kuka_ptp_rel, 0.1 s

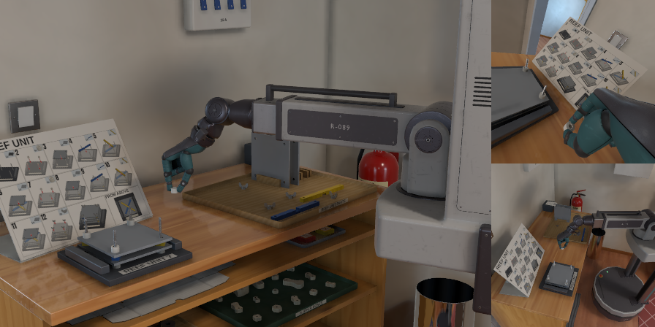R joints 0 90 47 13 -54 -8, 684 54 133, 0 15 -99, 99 11 1, 0, tips 16 36 121, 16 63 122, 7 33 70, -8 29 64, -17 31 56. Torso joints 684. Base. Camera -214 1448 627, 43 -86 -25, -90 -45 -1

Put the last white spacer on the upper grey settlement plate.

PTP_REL {A1 -2.26, A2 0.22, A3 -4.8, A4 -0.47, A5 -0.08, A6 0.41}
